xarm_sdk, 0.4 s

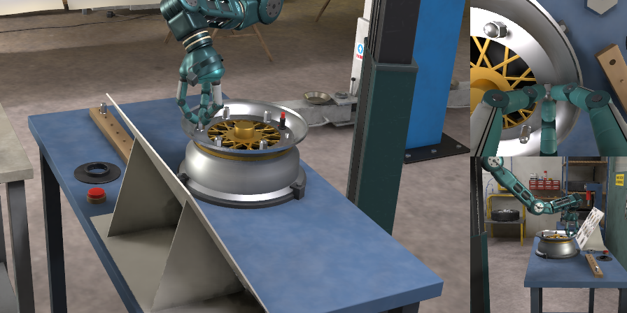R 354 429 139, 1 0 -100, 78 -63 0, 9, tips 0 -13 151, 10 6 151, -12 7 151. Base. Camera 264 2001 813, 1 -90 -44, -100 -3 4
arm.set_servo_cartesian([353.6, 428.6, 139.2, 179.8, -0.4, 50.8])
arm.set_gripper_position(54)
arm.move_thumb(0.0, -13.1, 151.4)
arm.move_index(10.2, 5.9, 150.9)
arm.move_middle(-12.3, 7.1, 151.1)
base.move(0.0, 0.0, 0.0)

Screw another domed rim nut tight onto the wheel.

arm.set_servo_cartesian([352.7, 427.0, 131.6, 179.8, 0.2, 20.8])
arm.set_gripper_position(0)
arm.move_thumb(0.0, -10.6, 150.0)
arm.move_index(8.2, 4.3, 149.4)
arm.move_middle(-6.1, 4.0, 148.8)
